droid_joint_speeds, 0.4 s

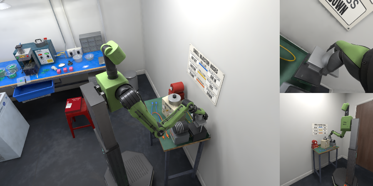R joints 19 15 97 -80 15, 575 -293 1008, 0 -10 -100, 95 -30 3, 65, tips 16 8 127, 21 86 126, 4 88 125, -13 90 122. Torso joints 856. Base. Camera -244 -918 2131, 35 68 -65, 86 -51 -7

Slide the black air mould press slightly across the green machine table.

[0.01, 0.01, 0.04, -0.05, 0.00, 0.48, 0.000, 0.000, 0.000, 0.000, 0.000, 0.000, 0.000, 0.000, 0.000, 0.000, 0.000, 0.000, 0.000, 0.000, 0.000, 0.000]
